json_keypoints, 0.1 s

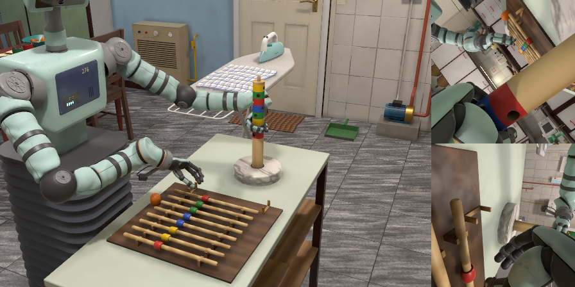R 463 62 898, 74 -1 -67, 1 100 0, 22, tips 13 22 104, 18 57 106, 3 57 105. L 589 311 1002, 82 -55 -17, 54 83 -11, 4, tips 13 -30 101, 15 -48 101, 4 -46 101. Base. Camera 1142 -1078 1657, -42 80 -42, 89 46 -2
{"right": {"points": [373.6, 63.0, 978.8, 462.5, 40.8, 898.5, 463.0, 83.1, 898.5], "thumb": [12.7, 21.7, 104.2], "index": [17.7, 56.7, 105.5], "middle": [3.5, 56.6, 105.2]}, "left": {"points": [491.5, 377.1, 1023.2, 596.0, 321.2, 1000.9, 582.9, 300.9, 1003.5], "thumb": [12.5, -30.0, 100.7], "index": [15.0, -47.5, 101.0], "middle": [4.2, -46.2, 101.0]}, "base": [0.0, 0.0, 0.000]}

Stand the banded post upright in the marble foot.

{"right": {"points": [373.7, 63.3, 978.8, 462.6, 41.3, 898.4, 463.1, 83.1, 898.4], "thumb": [12.7, 21.5, 104.6], "middle": [3.5, 56.2, 105.4]}, "left": {"points": [491.4, 377.3, 1023.0, 603.2, 332.9, 999.0, 575.3, 289.8, 1004.4], "thumb": [12.5, -15.8, 103.3], "index": [16.0, -62.8, 104.2], "middle": [4.1, -60.5, 104.1]}}
